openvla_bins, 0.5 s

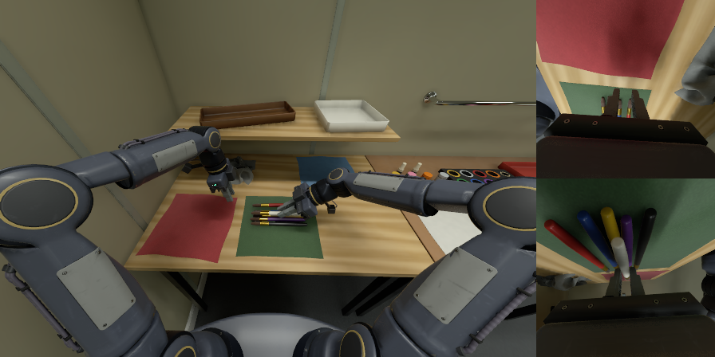R 47 116 625, -76 47 44, -2 67 -74, 14. L -133 58 624, 17 73 66, 2 -67 74, 21. Base. Head 0 42. Camera 549, 0 -74 -67

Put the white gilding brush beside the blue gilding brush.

128 134 132 128 128 128 26 128 128 128 128 128 128 48 128 128 128 128 128
